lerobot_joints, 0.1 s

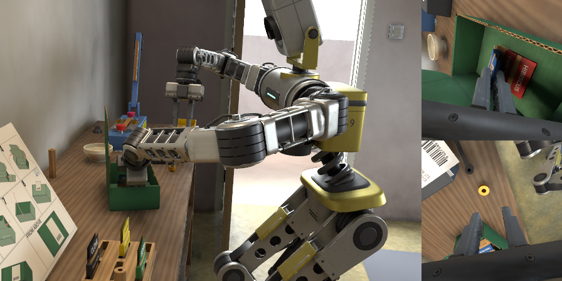R joints 103 75 -87 133 -74 84 -10, 323 -218 857, 9 24 -97, -94 35 0, 30. L joints 86 40 -101 95 -55 38 -143, 478 20 768, 6 -76 -64, -5 64 -77, 6. Torso joints 234. Base. Camera 503 1254 1203, -18 -95 -26, -98 17 5
{"right_j1.pos": 102.9, "right_j2.pos": 74.8, "right_j3.pos": -87.1, "right_j4.pos": 133.2, "right_j5.pos": -74.1, "right_j6.pos": 84.1, "right_j7.pos": -10.0, "right_grip.pos": 27, "left_j1.pos": 86.1, "left_j2.pos": 40.2, "left_j3.pos": -100.6, "left_j4.pos": 94.8, "left_j5.pos": -55.5, "left_j6.pos": 37.9, "left_j7.pos": -142.9, "left_grip.pos": 6, "t1.pos": 233.6, "forward.pos": 0.0, "left.pos": 0.0, "turn_left.pos": 0.0}

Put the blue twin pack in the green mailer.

{"right_j1.pos": 102.9, "right_j2.pos": 74.8, "right_j3.pos": -87.1, "right_j4.pos": 133.2, "right_j5.pos": -74.1, "right_j6.pos": 84.1, "right_j7.pos": -10.0, "right_grip.pos": 27, "left_j1.pos": 86.1, "left_j2.pos": 40.2, "left_j3.pos": -100.6, "left_j4.pos": 94.8, "left_j5.pos": -55.5, "left_j6.pos": 37.9, "left_j7.pos": -142.8, "left_grip.pos": 42, "t1.pos": 233.6, "forward.pos": 0.0, "left.pos": 0.0, "turn_left.pos": 0.0}
